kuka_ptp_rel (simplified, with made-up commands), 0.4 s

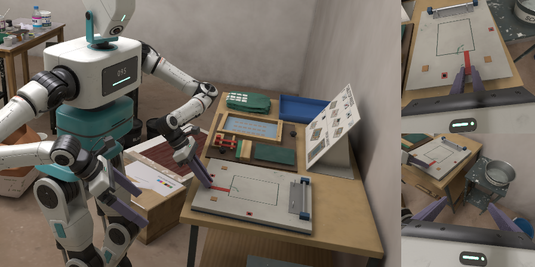R joints -21 69 29 120 -88 64 -23, 449 -342 994, 54 46 -71, 64 -77 0, 128. L joints 65 19 -92 112 -154 101 104, 479 64 864, 62 15 -77, 24 -97 0, 19. Torso joints 378. Base. Camera 971 -1179 1719, -36 82 -45, 89 44 9

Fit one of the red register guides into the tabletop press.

R: PTP_REL {A1 -0.30, A2 -0.41, A3 0.49, A4 0.29, A5 -0.18, A6 0.25, A7 -0.03}
L: PTP_REL {A1 1.99, A2 0.24, A3 -1.00, A4 1.50, A5 1.13, A6 0.54, A7 1.60}
L: GRIP(0.0)
